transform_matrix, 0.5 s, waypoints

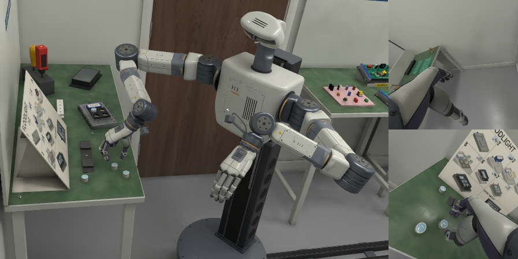R 498 -293 53, 0 0 -100, 82 -57 0, 39, tips 15 20 124, 24 74 125, 7 74 125, -10 40 66, -21 39 59. L 525 218 245, 0 0 -100, -100 0 0, 96, tips 15 12 123, 21 -106 124, 4 -106 125, -13 -107 122, -28 -104 102. Base. Camera 1523 749 1130, -70 -48 -53, -63 76 14
right matrix: 0.574 0.819 -0.003 0.498 0.819 -0.574 0.002 -0.293 0.000 -0.004 -1.000 0.053; gripper: 0.039; thumb: 0.015 0.020 0.124; index: 0.024 0.074 0.125; middle: 0.007 0.074 0.125; ring: -0.010 0.040 0.066; little: -0.021 0.039 0.059
left matrix: 0.001 -1.000 -0.002 0.525 -1.000 -0.001 0.000 0.218 0.000 0.002 -1.000 0.245; gripper: 0.096; thumb: 0.015 0.012 0.123; index: 0.021 -0.106 0.124; middle: 0.004 -0.106 0.125; ring: -0.013 -0.107 0.122; little: -0.028 -0.104 0.102
base: 0.000 0.000 0.000

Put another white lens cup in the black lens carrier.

right matrix: 0.573 0.819 0.000 0.500 0.819 -0.573 0.005 -0.290 0.004 -0.003 -1.000 0.021; ring: -0.010 0.041 0.065
left matrix: 0.001 -1.000 -0.001 0.524 -1.000 -0.001 0.000 0.217 0.000 0.001 -1.000 0.246
